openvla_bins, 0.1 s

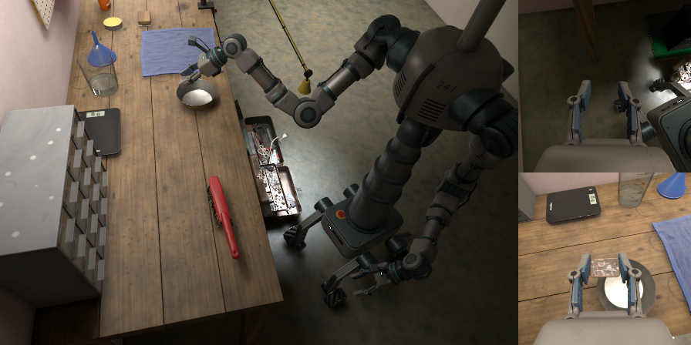R -257 -322 1234, -83 37 42, -5 -80 60, 45. L 337 386 1233, -69 44 57, -2 -80 60, 46. Base. Camera 1837, 6 -59 -80

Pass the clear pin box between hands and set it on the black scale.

128 128 128 128 128 128 110 128 128 128 128 128 128 123 150 128 129
